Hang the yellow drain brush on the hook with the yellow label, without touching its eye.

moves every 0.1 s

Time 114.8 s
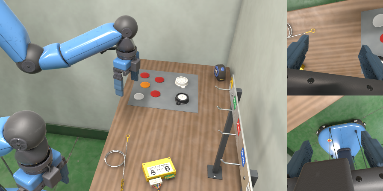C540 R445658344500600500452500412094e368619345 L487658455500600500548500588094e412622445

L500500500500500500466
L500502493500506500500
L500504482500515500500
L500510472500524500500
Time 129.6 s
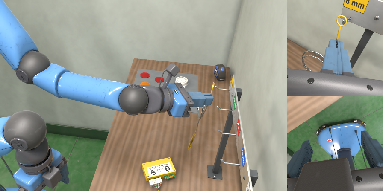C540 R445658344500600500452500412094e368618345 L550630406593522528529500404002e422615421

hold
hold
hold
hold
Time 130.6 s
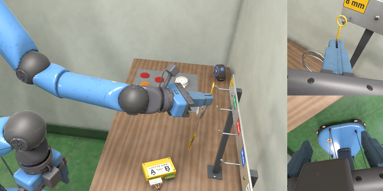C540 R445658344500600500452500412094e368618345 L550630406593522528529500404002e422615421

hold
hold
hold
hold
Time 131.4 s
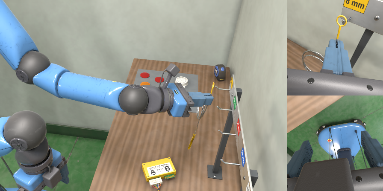C540 R445658344500600500452500412094e368618345 L550630406593522528529500404002e422615421

hold
hold
hold
hold
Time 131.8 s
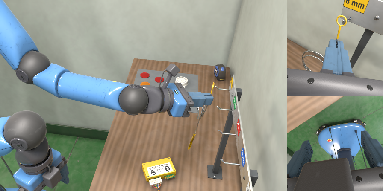C540 R445658344500600500452500412094e368618345 L550630406593522528529500404002e422615421

hold
hold
hold
hold
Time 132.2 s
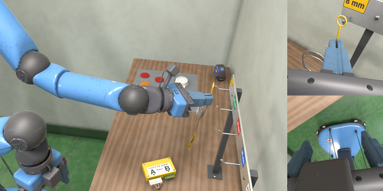C540 R445658344500600500452500412094e368618345 L550630406593522528529500404002e422615421

hold
hold
hold
hold
hold
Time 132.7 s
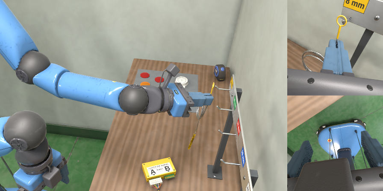C540 R445658344500600500452500412094e368618345 L550630406593522528529500404002e422615421

hold
hold
hold
hold
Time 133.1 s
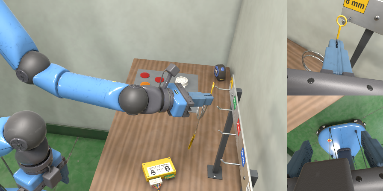C540 R445658344500600500452500412094e368618345 L550630406593522528529500404002e422615421

hold
hold
hold
hold
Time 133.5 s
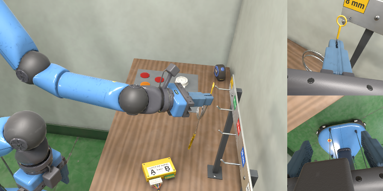C540 R445658344500600500452500412094e368618345 L550630406593522528529500404002e422615421

hold
hold
hold
hold
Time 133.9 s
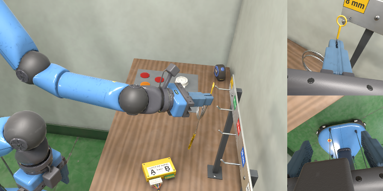C540 R445658344500600500452500412094e368618345 L550630406593522528529500404002e422615421

hold
L501500499
L503501499
L506503499
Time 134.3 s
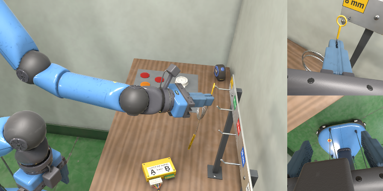C540 R445658344500600500452500412094e368618345 L550630406593522529529500404002e423614421

L508505499
L509506498
L509505498
L509503499
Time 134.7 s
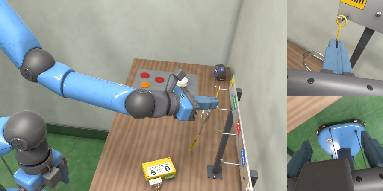C540 R445658344500600500452500412094e368618345 L555633405593522529529500404002e427612419

L508502499
L505500499
hold
hold
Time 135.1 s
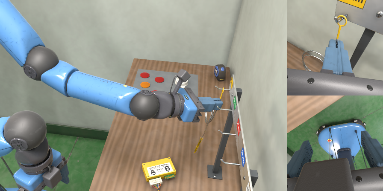C540 R445658344500600500452500412094e368618345 L557633405593522529529500404002e429610419

hold
hold
hold
hold
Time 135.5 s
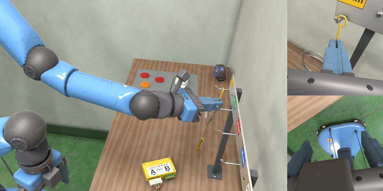C540 R445658344500600500452500412094e368618345 L557633405593522528529500404002e429610419

hold
hold
hold
hold
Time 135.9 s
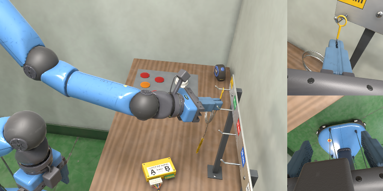C540 R445658344500600500452500412094e368618345 L557633405593522528529500404002e429610419

hold
hold
hold
hold
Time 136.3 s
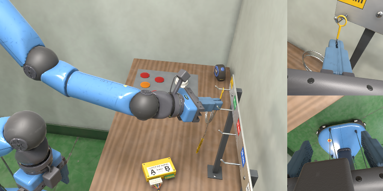C540 R445658344500600500452500412094e368618345 L557633405593522528529500404002e429610419

hold
hold
hold
hold
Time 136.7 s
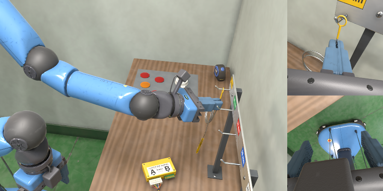C540 R445658344500600500452500412094e368618345 L557633405593522528529500404002e429610419

hold
hold
hold
hold
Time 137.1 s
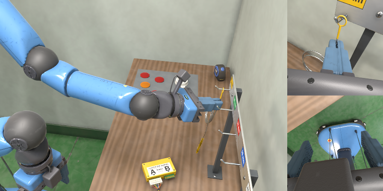C540 R445658344500600500452500412094e368618345 L557633405593522528529500404002e429610419

hold
hold
hold
hold
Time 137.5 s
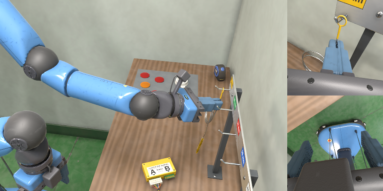C540 R445658344500600500452500412094e368618345 L557633405593522528529500404002e429610419

hold
hold
hold
hold
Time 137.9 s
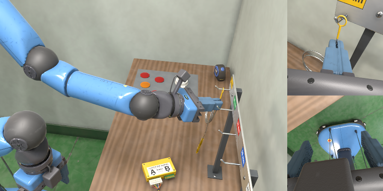C540 R445658344500600500452500412094e368618345 L557633405593522528529500404002e429610419

hold
hold
L500500500500499500528
hold
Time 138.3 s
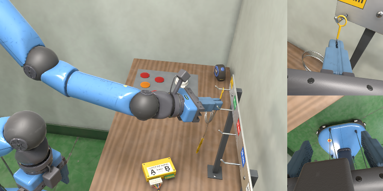C540 R445658344500600500452500412094e368618345 L557634405593522529530500405002e429609419

hold
hold
hold
hold
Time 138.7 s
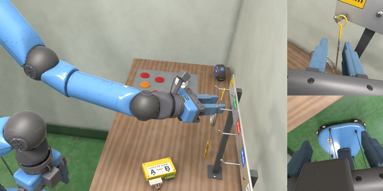C540 R445658344500600500452500412094e368618345 L557634405593522529530500405030e430609418

hold
hold
L500499500500500500505
L498499500
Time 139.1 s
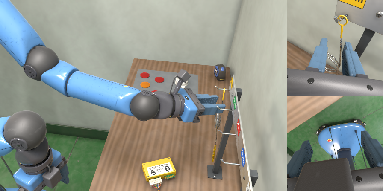C540 R445658344500600500452500412094e368618345 L557633405593522529530500405030e430609418

L496499499500500500510
L490500497
L482498494500500500530
L474491492
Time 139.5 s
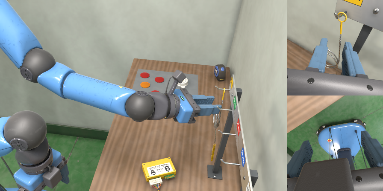C540 R445658344500600500452500412094e368618345 L553633403593522529530500405031e425612419

R499499500 L468482490
L469480491
L474481492
L485487495
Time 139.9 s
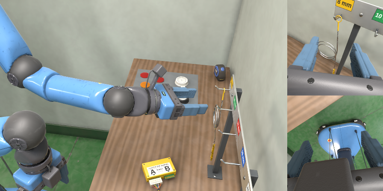C540 R445657344500600500452500412094e368619345 L540625399593522529530500405060e415618420

L495495499
hold
hold
hold
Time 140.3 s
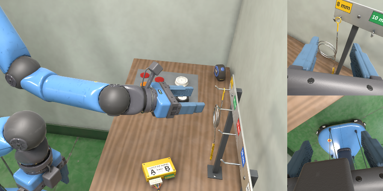C540 R445658344500600500452500412094e368619345 L539624399593522529530500405060e414619420

hold
hold
L499498500
hold
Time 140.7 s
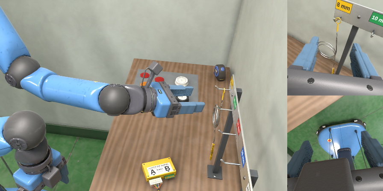C540 R445657344500600500452500412094e368619345 L538624399593522529530500405060e414619420

hold
hold
hold
hold
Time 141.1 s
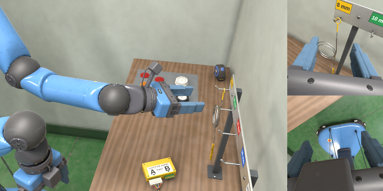C540 R445658344500600500452500412094e368619345 L538624399593522529530500405060e414619420

hold
hold
hold
hold
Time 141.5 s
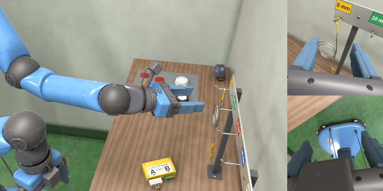C540 R445657344500600500452500412094e368619345 L538624399593522529530500405060e414619420

done
